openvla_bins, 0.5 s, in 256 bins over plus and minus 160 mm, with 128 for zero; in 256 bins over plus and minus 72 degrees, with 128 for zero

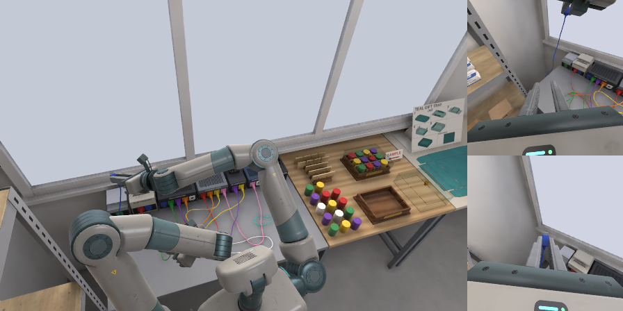R -432 83 1106, -83 0 55, 51 -37 78, 17. L -239 302 1024, -77 16 62, 40 -64 65, 30. Base. Camera 1348, 3 -71 -71

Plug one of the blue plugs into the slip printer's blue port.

142 88 72 134 127 135 0 128 128 128 128 128 128 59 128 128 128
